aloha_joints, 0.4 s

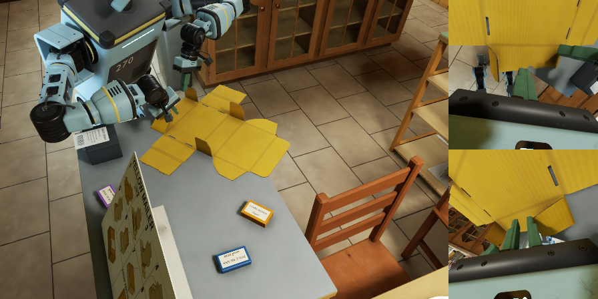R joints 115 51 -88 122 -77 66 -95, 411 -111 61, -8 48 -87, -32 -84 -43, 15. L joints 127 30 -93 124 96 -64 90, 373 3 93, 1 -38 -92, -9 -92 38, 0. Torso joints 398. Base. Camera 1179 -842 946, -41 56 -72, 81 58 -1
[2.221, 0.518, -1.628, 2.170, 1.673, -1.118, 1.568, 0.00, 1.998, 0.888, -1.532, 2.121, -1.338, 1.146, -1.653, 0.13, 0.398, 0.000, 0.000, 0.000]

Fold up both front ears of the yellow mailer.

[2.244, 0.479, -1.602, 2.109, 1.778, -1.299, 0.972, 0.56, 1.966, 0.820, -1.546, 1.947, -1.219, 1.031, -1.228, 0.63, 0.399, 0.000, 0.000, 0.000]
